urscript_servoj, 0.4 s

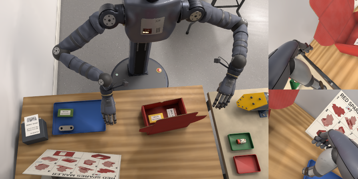R joints 26 60 -39 125 26 -67 56, 510 -259 125, 17 4 -99, 99 -1 17, 70, tips 15 4 125, 21 89 125, 4 89 125, -12 89 121, -27 89 109. L joints 7 67 -3 118 75 -52 -4, 504 313 202, 22 -14 -97, -83 49 -26, 96, tips 15 12 123, 21 -106 124, 4 -106 125, -13 -106 122, -28 -104 102. Torso joints 699. Base. Camera 923 -246 1383, -40 9 -91, 14 99 4
servoj([0.4529, 1.0415, -0.6847, 2.1812, 0.4608, -1.1724, 0.9810]) # right
rq_move(69) # right
set_thumb([0.015, 0.004, 0.125]) # right
set_index([0.021, 0.089, 0.125]) # right
set_middle([0.004, 0.089, 0.125]) # right
set_ring([-0.012, 0.089, 0.121]) # right
set_little([-0.027, 0.089, 0.109]) # right
servoj([0.1257, 1.1773, -0.0600, 2.0579, 1.3145, -0.9047, -0.0649]) # left
rq_move(0) # left
set_thumb([0.015, 0.012, 0.123]) # left
set_index([0.021, -0.106, 0.124]) # left
set_middle([0.004, -0.106, 0.125]) # left
set_ring([-0.013, -0.106, 0.122]) # left
set_little([-0.028, -0.104, 0.102]) # left
set_torso([0.699])
set_base([0.000, 0.000, 0.0000])

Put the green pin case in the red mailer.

servoj([0.2607, 1.3541, -0.5924, 2.1438, 0.6017, -0.8926, 1.0165]) # right
rq_move(68) # right
set_little([-0.028, 0.091, 0.109]) # right
servoj([0.1261, 1.1773, -0.0604, 2.0578, 1.3137, -0.9050, -0.0647]) # left
set_little([-0.028, -0.104, 0.103]) # left
set_base([0.000, 0.000, 0.0004])
